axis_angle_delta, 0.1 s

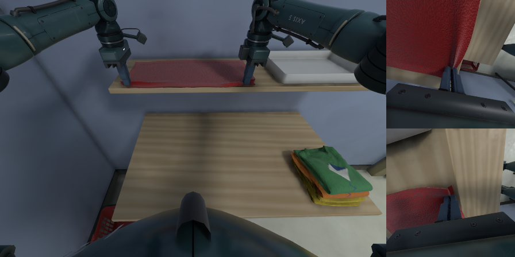R 618 -194 1136, 3 0 -100, -100 -2 -3, 4. L 608 236 1136, 3 -1 -100, -100 -1 -3, 4. Base. Head 0 45. Camera 110 0 1395, 71 0 -71, 0 -100 0

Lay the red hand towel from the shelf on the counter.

right position: 0.0 0.0 -0.4; rotation: -0.31 0.95 0.11 0.3; gripper: 0.0
left position: -0.1 0.1 -0.5; rotation: 0.59 0.81 -0.04 0.5; gripper: 0.0
base: 0.0 0.0 0.0
